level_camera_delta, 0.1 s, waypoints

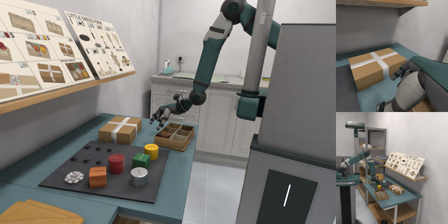R -39 346 902, -55 77 -32, -50 0 87, 39, tips 15 10 124, 15 84 125, 6 43 74. Base. Camera 439, 2 30 95, 100 -6 0

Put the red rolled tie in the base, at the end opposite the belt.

R493500501500500501501t500500500i500500500m500500500 B501500500
